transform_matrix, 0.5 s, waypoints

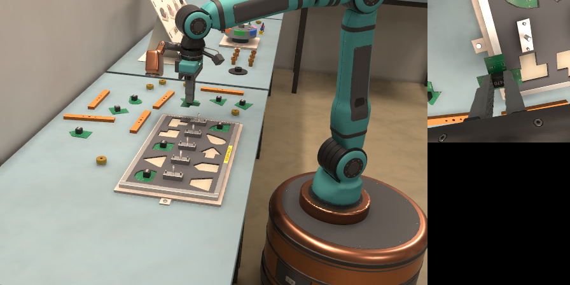R 597 255 80, 0 -1 -100, 13 99 -1, 15. Camera 462 1683 647, 4 -90 -44, -100 -7 6
matrix: -0.992 0.126 0.002 0.597 0.126 0.992 -0.006 0.255 -0.002 -0.006 -1.000 0.080; gripper: 0.015

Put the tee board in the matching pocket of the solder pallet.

matrix: -0.996 0.091 0.001 0.627 0.091 0.996 0.001 0.304 -0.001 0.001 -1.000 0.063; gripper: 0.000
